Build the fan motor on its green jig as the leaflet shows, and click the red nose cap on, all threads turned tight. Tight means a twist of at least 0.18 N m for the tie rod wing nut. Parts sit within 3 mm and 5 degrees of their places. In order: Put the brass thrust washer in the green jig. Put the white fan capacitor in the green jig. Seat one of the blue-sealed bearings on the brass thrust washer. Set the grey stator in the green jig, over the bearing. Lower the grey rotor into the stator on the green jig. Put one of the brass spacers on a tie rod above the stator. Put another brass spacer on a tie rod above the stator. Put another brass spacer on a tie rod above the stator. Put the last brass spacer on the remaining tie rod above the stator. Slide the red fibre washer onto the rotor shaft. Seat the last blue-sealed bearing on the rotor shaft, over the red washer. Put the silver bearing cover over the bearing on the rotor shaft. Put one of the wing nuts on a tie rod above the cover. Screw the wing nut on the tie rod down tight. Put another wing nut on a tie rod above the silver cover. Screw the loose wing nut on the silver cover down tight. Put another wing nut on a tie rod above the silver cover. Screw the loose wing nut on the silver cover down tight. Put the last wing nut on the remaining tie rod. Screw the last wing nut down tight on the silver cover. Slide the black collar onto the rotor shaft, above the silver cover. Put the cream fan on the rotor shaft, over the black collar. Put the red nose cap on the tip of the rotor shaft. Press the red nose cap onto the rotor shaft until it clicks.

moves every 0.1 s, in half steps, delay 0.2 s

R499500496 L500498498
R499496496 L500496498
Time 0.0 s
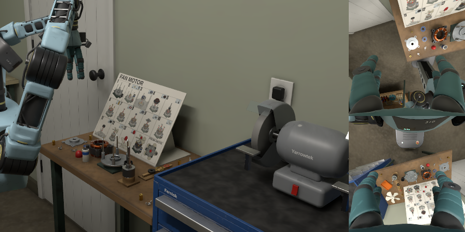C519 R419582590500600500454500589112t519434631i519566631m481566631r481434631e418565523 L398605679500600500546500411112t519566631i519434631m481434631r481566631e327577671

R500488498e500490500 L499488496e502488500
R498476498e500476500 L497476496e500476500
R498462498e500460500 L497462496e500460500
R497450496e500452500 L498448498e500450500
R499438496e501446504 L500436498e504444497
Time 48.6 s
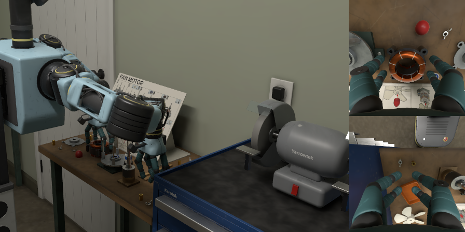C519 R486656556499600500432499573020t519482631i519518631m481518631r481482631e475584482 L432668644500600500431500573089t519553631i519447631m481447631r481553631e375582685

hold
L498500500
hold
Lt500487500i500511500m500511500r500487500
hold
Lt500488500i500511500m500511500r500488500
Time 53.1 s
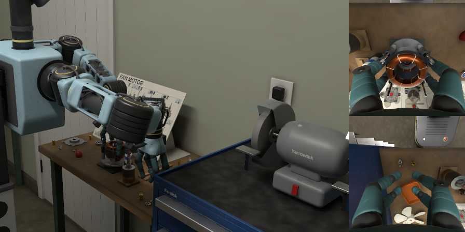C519 R486656556499600500432499573020t519482631i519518631m481518631r481482631e475585482 L451660617500600500433500574064t520539630i519459631m481458631r481541631e400580669

Li502549483m502549483r502451482
L498500498t499483498i501527496m501527496r501473495
Lt500501500i500501500m500501500r500501500
L498498498t500502500i500498500m500498500r500502500
L498496500t500504500i500496500m500496500r500504500
L498486500t500509500i500490500m500491500r500508500
L498470500t499510500i500490500m500490500r500508500
L496456501t499507500i500494500m500495500r500505500
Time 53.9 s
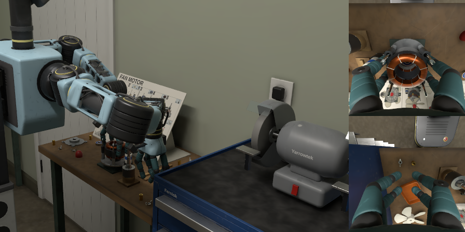C519 R486656556499600500432499573020t519482631i519518631m481518631r481482631e475585482 L451660617500600500433500574070t520543630i519457631m481456631r481545631e400580669

L496452501t499502501i500499500m500499500r500501500
L496460501t499499501
L496474501
Lm500501500
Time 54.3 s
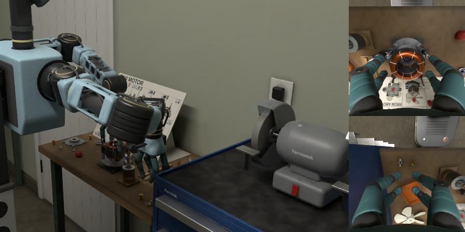C519 R486656556499600500432499573020t519482631i519518631m481518631r481482631e475585482 L451653617500600500433501574086t519552631i519449631m481449631r481551631e399576669

Lt500499500
L498498500
hold
R496494503t500498500i500502500m500502500r500498500 L498494500t500495500i500506500m500506500r500494500
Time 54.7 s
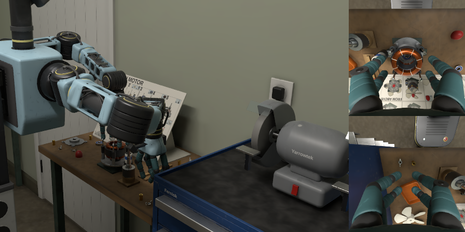C519 R486656556499600500432499573020t519482631i519518631m481518631r481482631e475585482 L451651617500600500433500574084t518550631i519449631m481450631r481550631e399576670

R490474514 L498470500t500489500i500512500m500512500r500488500
R484448529 L496438503t500489500m500512500r500488500e492466503
R479420549 L490402512t500489500i500512500m500512500r500488500e479448511
R471404569 L481384525498502502500t500489500i500512500m500512500r500488500e465442521
R456414587 L463394556497506505500t500488500i500512500m500512500r500488500
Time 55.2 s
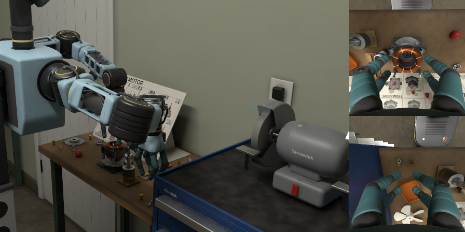C519 R485652558499600500432499573023t519480631i519520631m481520631r481480631e478583484 L451646617500600500433500574064t518540631i519459631m481460631r481540631e398571670

R438434602 L447418584495510507500t500488500i500512500m500512500r500488500
R429458613 L431452609493514509500t500488500i500512500m500512500r500488500
R429476615e567436642 L422476622491514509500t500495498i500508498m500508498r500492498
R442500593e546454623 L419492627492516511500t500482494i500527490m500527490r500473490
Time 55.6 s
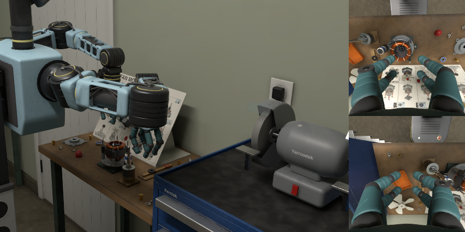C519 R480640570500600500432500573023t519480631i519520631m481520631r481480631e487578494 L447631624499600498435501576041t518528631i519471631m481471631r481529631e390566675

R460518562e527478589 L419500629493516511500t500495498i500507498m500507498r500493498
R478520531 L419502627494516513500t500483493i500525489m500525489r500476489
R490514512 L419502627494516513500t500506503i500491504m500490504r500510504
L419504627496516513500e402516518
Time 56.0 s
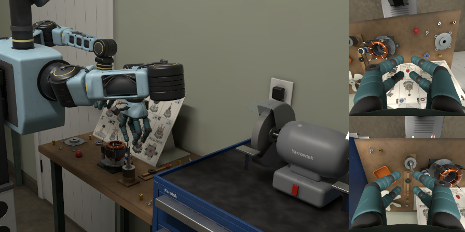C519 R471638586500600499432500573023t519480631i519520631m481520631r481480631e496569515 L435627644494600494441502581007t518513628i519490627m481490627r481510627e372568685

L419512627496514513500e411514511
L425538616495514511500i500492503r500507503e430522506
L437570598497512510500e446528504
L455606567e476540503
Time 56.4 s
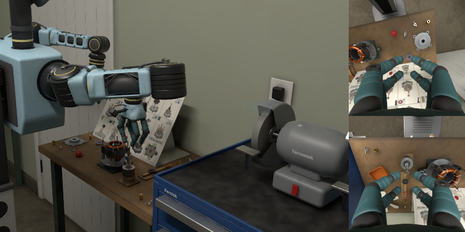C519 R469640587499600500432499573023t519480631i519520631m481520631r481480631e497570517 L422628665487599491448501586018t518518630i519484630m481483630r481517630e355570689

L473630538501504506500e494542503
L486642516
L495644505
L496624501
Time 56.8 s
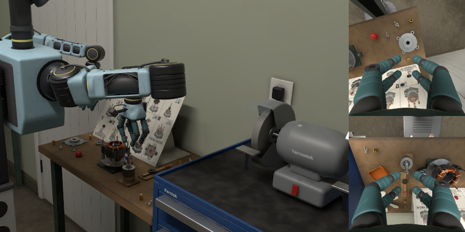C519 R469640588499600500432499573023t519480631i519520631m481520631r481480631e497570517 L414645678482598489453501588022t518519631i519481631m481480631r481520631e349578689

L496600499
L496564499
hold
hold
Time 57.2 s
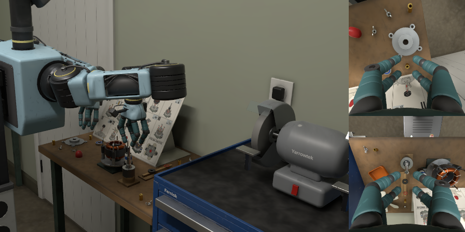C519 R469640588499600500432499573023t519480631i519520631m481520631r481480631e496570517 L413663678481598490453500588022t518519631i519481631m481480631r481520631e351583689

hold
hold
R498518500
R498538500
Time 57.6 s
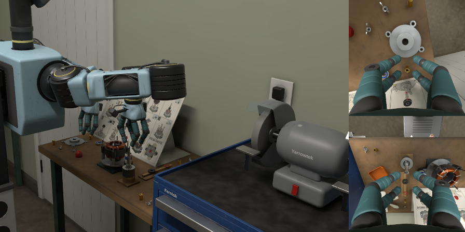C519 R469640588499600500432499573023t519480631i519520631m481520631r481480631e496570517 L413667678482598490453500588022t518519631i519481631m481480631r481520631e352585689

R500558498500500498500e506514515
R500566498e507514519
R500558498e506514515
R498546498
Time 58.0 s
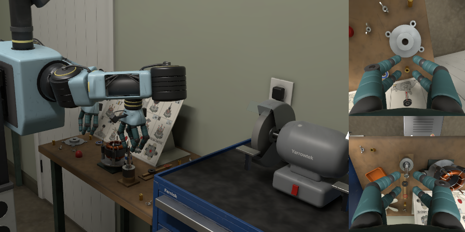C519 R470648588500600500432500573023t519480631i519520631m481520631r481480631e497572519 L413667678482598490453500588022t518519631i519481631m481480631r481520631e352585689

R498528498
hold
hold
hold
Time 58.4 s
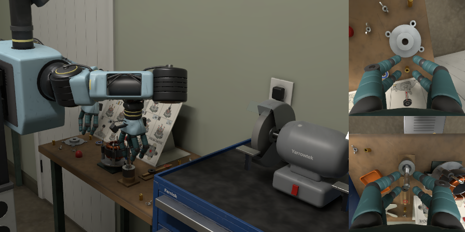C519 R470654588500600500432500573023t519480631i519520631m481520631r481480631e498574521 L413667678482598490453500588022t518519631i519481631m481480631r481520631e352585689

hold
Rt500505500i500495500m500496500r500504500
hold
Rt500505500m500496500
Rt500505500i500495500m500496500r500504500
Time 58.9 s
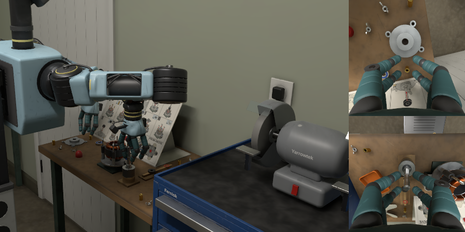C519 R469654588500600500432500573020t519482631i519518631m481519631r481481631e498574521 L413667678482598490453500588022t518519631i519481631m481480631r481520631e352585689

Rt500505500i500495500m500496500r500504500
Rt500505500m500496500r500504500
Rt500499500i500495500m500496500r500504500
Rt500499499i500501500m500496500r500504500
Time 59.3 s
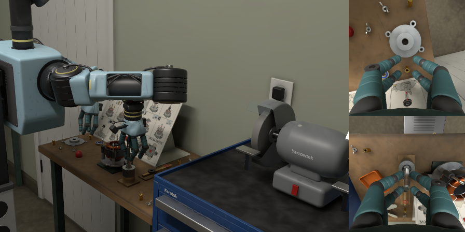C519 R469654588500600500432500573009t519487631i519513631m481514631r481486631e498574521 L413667678482598490453500588022t518519631i519481631m481480631r481520631e352585689

Rm500496500r500504500
Rm500496500r500504500
Rm500496500r500504500
Rm500496500r500504500
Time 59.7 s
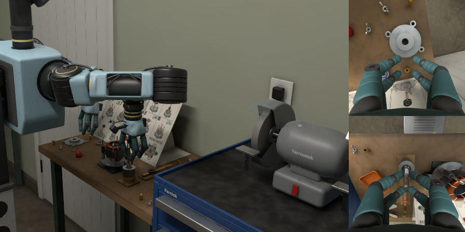C519 R469654588500600500432500573011t519486631i519513631m481510631r481490631e498574521 L413667678482598490453500588022t518519631i519481631m481480631r481520631e352585689

Rt500499500i500499500m500498500r500504500
Rt500503499i500493498m500495498r500505498
Rt500512495i500481491m500483491r500516491
Rt500504501i500499500m500497500r500503500
Rt500504498i500491496m500491496r500509496
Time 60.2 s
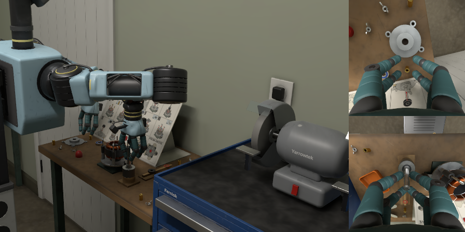C519 R469654588500600500432500573007t519488630i519511631m481506631r481494630e498574521 L413667678482598490453500588022t518519631i519481631m481480631r481520631e352585689

Rt500511495i500480490m500480489r500519489
Rt500518490i500469482m500470480r500530480
Ri500470482m500471480
R498486498t500518491
R498464498
R496440503
R495422509
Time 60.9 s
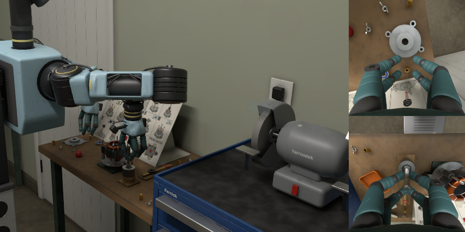C519 R469654588500600500432500573005t519489630i519510630m481505631r481495630e498574521 L413667678482598490453500588022t518519631i519481631m481480631r481520631e352585689

R487406524
R478394544 L498500498
R465398568e499444577
R456414589e495444608
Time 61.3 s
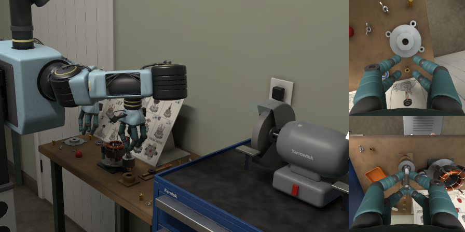C519 R469643589500600501432500573005t519489630i519510630m481505631r481495630e497571520 L413667678482598490453500588022t518519631i519481631m481480631r481520631e352585689

R448442606500500500500e491454624
R444472615e483472638
R444498607e478486628
R452512590
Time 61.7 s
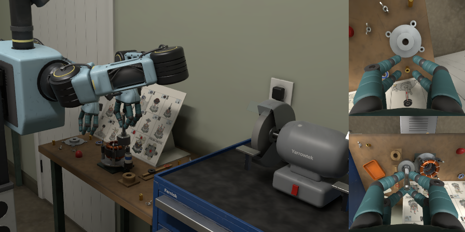C519 R463629602501600500432501573005t519489630i519510630m481505631r481495630e497562535 L413667678482598490453500588022t518519631i519481631m481480631r481520631e352585689

R467514563
hold
R494504513
hold
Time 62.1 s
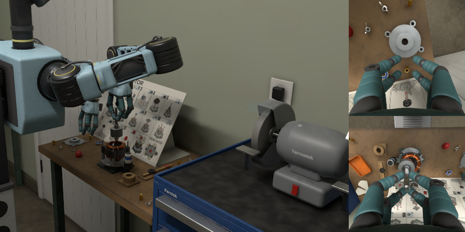C519 R455629618501600499432501573005t519489630i519510630m481505631r481495630e493560554 L413667678482598490453500588022t518519631i519481631m481480631r481520631e352585689

R500498498
hold
R500500498
R499516496502500500500
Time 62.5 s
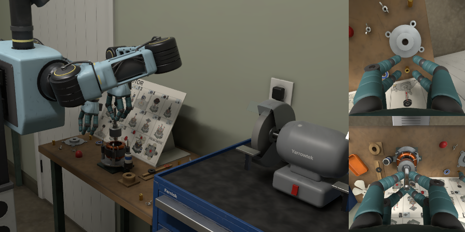C519 R454630620501600500432500573005t519489630i519510630m481505631r481495630e493561556 L413667678482598490453500588022t518519631i519481631m481480631r481520631e352585689

R499534496504500499500
R499546496
R497546496502500502500
R497542496
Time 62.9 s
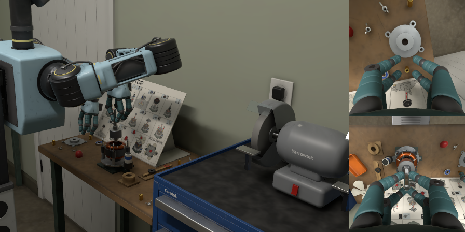C519 R454632620501600501432500573005t519489630i519510630m481505631r481495630e493562555 L413667678482598490453500588022t518519631i519481631m481480631r481520631e352585689

R497538496
R497538496
R500536498
R499536496e499512508
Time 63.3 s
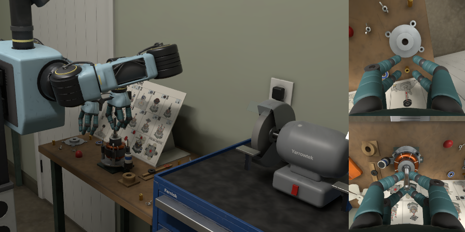C519 R454640620501600502432499573005t519489630i519510630m481505631r481495630e494566556 L413667678482598490453500588022t518519631i519481631m481480631r481520631e352585689

R500534498
R498524498
hold
hold
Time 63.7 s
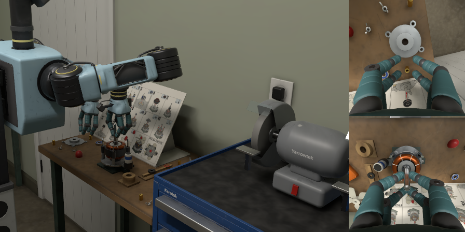C519 R454647620500600502432499573005t519489630i519510630m481505631r481495630e494568558 L413667678482598490453500588022t518519631i519481631m481480631r481520631e352585689

R499500496
hold
hold
Rt500509496i500484493m500484492r500515492 L500512498500502500500
Rt500499500i500499500m500501500r500501500 L500526498
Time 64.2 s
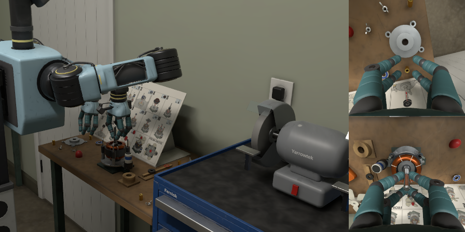C519 R454648620500600502432499573005t519489630i519510630m481505631r481495630e494569558 L413667678482598490453500588022t518519631i519481631m481480631r481520631e352585689

R500498498t500498500i500502500m500502500r500498500 L497534496
R500492498t500496500i500504500m500504500r500496500 L497532496
R500470498t500492501i500509500m500512500r500487500 L500520498
R500446498t500491501i500509500
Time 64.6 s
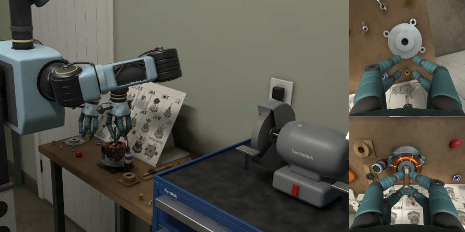C519 R454648620500600502432499573009t519487630i519512631m481507631r481494631e494569558 L413670678481598490454500589022t518519631i519481631m481480631r481520631e353586689

R497432496t500496501i500506500r500490500
R497432496i500502500m500505500
R497452496r500497500
hold
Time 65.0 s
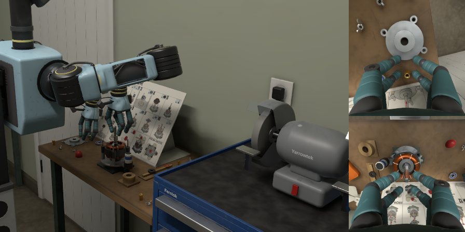C519 R454642620500600502432499573025t519479631i519520631m481518631r481483631e494566556 L413673678481598490454500589022t518519631i519481631m481480631r481520631e354587689

hold
hold
R500498498
hold
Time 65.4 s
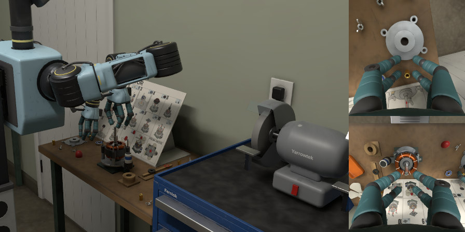C519 R454636620500600502432499573024t519480631i519520631m481520631r481480631e494564555 L413673678482598490454500589022t518519631i519481631m481480631r481520631e354587689

hold
hold
hold
L499498496
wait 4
R505482481502496500500r500501500 Lt500496500i500505500m500504500r500495500
R515468462500490500500e508482456
R528466429500482500500 Lt500496500i500505500r500495500
